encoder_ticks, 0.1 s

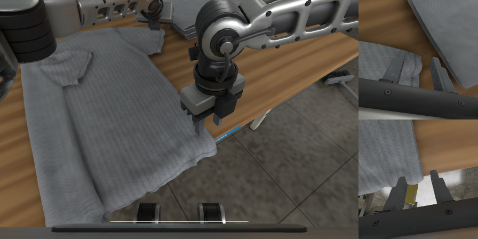R joints 102 26 -106 120 -80 79 59, 310 -66 44, -9 -6 -99, 54 -84 0, 42. L joints 88 5 -106 40 70 -41 45, 737 68 47, 70 -8 -71, -11 -99 0, 44. Torso joints 316. Base. Head 0 57. Camera 110 0 375, 54 0 -84, 0 -100 0
3206,2340,847,3416,1135,2948,2716,42,3045,2103,845,2508,2845,1581,2558,44,316,0,0,2048,2048,2696

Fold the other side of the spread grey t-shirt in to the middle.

3183,2345,825,3433,1083,2918,2735,42,3008,2069,859,2429,2859,1609,2505,44,316,0,0,2048,2048,2695
